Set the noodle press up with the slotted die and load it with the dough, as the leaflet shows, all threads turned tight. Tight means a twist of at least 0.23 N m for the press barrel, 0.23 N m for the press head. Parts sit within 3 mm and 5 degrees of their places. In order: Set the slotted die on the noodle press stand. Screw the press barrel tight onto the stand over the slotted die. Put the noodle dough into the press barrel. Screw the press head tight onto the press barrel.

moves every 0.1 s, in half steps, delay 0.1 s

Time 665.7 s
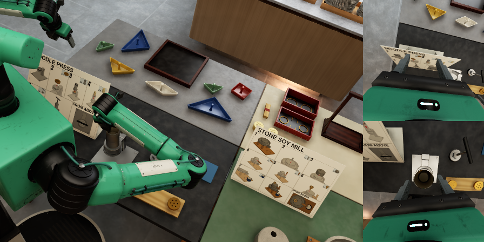C550 R475771452507596528598499480073e548731385 L415731529515592536593500462071e314682507

R570474509490492501500
R591492510486490502500
R602514513484488502500
R600534512486486502500
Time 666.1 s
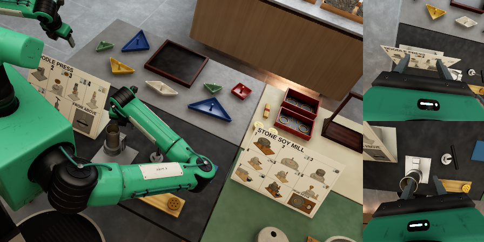C550 R491767455504598521599498487051e553724379 L415731529515592536593500462071e314682507

R594548511485488500500
R589556510485488500500
R587560511484488502500
R585562509486488502500
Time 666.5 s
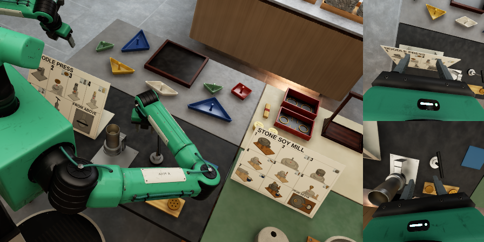C550 R511778458502600510600498497051e556723373 L415731529515592536593500462071e314682507

R579562509488490503500
R567562505490490502500
R544556503494494500500
R523548500498496499500
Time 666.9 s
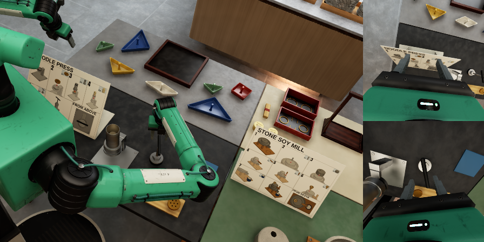C550 R527792461499600501600500504051e556725372 L415731529515592536593500462071e314682507

R508526498
R501508498500500500500
hold
hold
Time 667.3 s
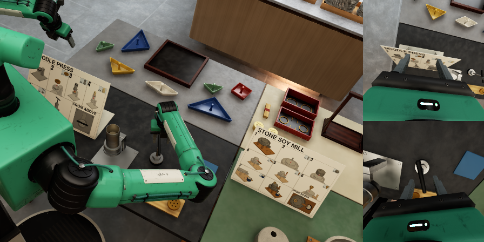C550 R528797461500600500600500505051e555727372 L415731529515592536593500462071e314682507

hold
R494516491
R488536486502502500500
R491542488
R499534494
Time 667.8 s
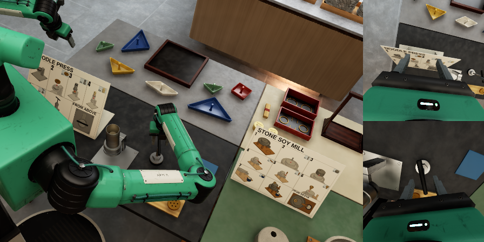C550 R527801460500600500600500505051e554729372 L415731529515592536593500462071e314682507

R500518498
R499506496
hold
R501498496500500500460
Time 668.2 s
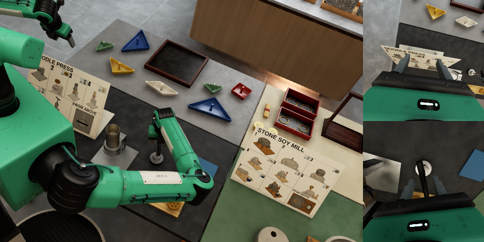C550 R527806460500600500600500504051e553731372 L415731529515592536593500462071e314682507

R500498498500500500460
R500498498500500500460
R500498498500500500474
hold
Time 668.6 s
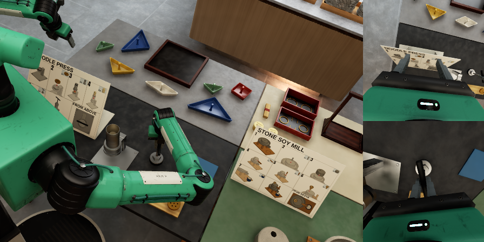C550 R527806459500600500600500504014e553731372 L415731529515592536593500462071e314682507

hold
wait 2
R497474497502498500500
R493450496500494500500
R482428494500484500500e514462507
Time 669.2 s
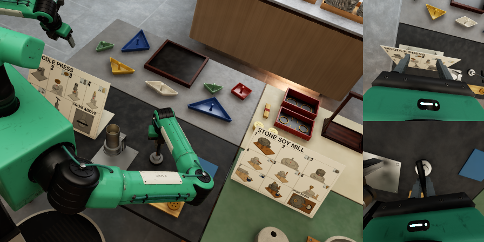C550 R526805459500600500600500505014e553731371 L415731529515592536593500462071e314683507

R469418491500474500500
R461412492502468500500
R458412490500466500500
R458412488500464500500
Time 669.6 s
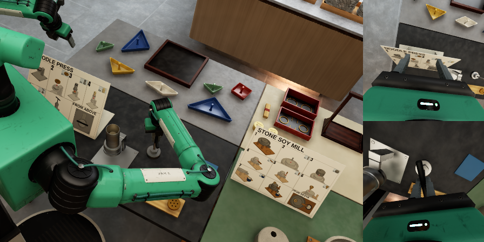C550 R520786458500600501597499524014e557721373 L415731529515592536593500462071e314683507

R458410488500464500500
R458412488500464500500
R456412489500464500500
R456412489500464500500
